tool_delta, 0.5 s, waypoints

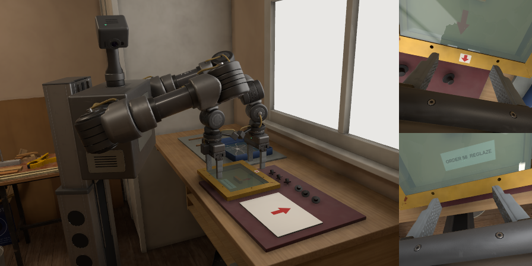R 29 483 1131, -1 100 1, 38 1 -92, 80. L 201 484 1201, -1 100 0, -38 -1 92, 80. Base. Camera 556, -2 28 96, 100 5 0

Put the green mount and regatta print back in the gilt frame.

R534648501500501566500 L515477500500499472500 B500500500
